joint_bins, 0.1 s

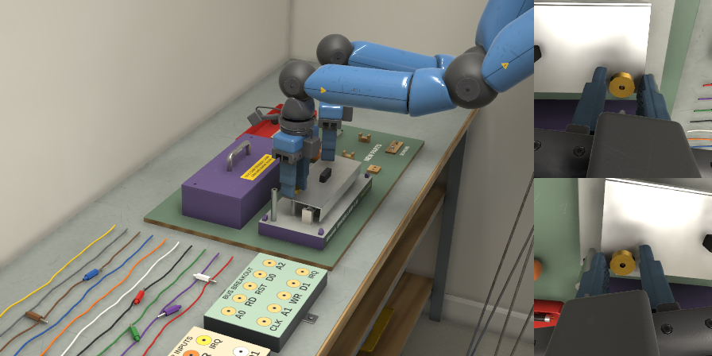R joints -2 10 94 0 -104 -166, 498 -201 111, 0 -1 -100, 20 98 0, 33. L joints -26 38 49 0 -88 166, 592 -36 110, 0 1 -100, 64 77 1, 33. Torso joints 819. Base. Camera 788 1435 873, -9 -89 -45, -100 8 2

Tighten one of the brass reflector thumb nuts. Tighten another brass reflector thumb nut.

128 128 128 128 128 128 0 128 128 128 128 128 128 1 128 128 128 128
